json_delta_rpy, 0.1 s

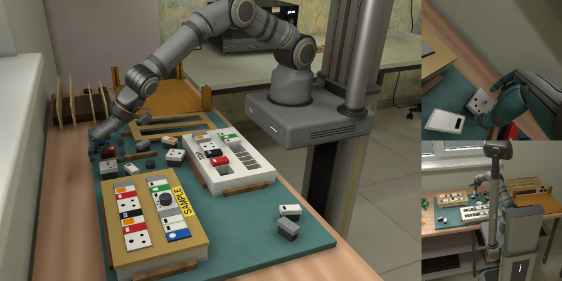R 659 133 866, 0 0 -100, 100 -3 0, 34, tips 13 7 105, 13 71 105, 5 36 62. Base. Camera 681 949 1321, -30 -83 -46, -94 34 0

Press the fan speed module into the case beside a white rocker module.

{"arm": {"position": {"x": -0.1, "y": -0.1, "z": -2.8}}}
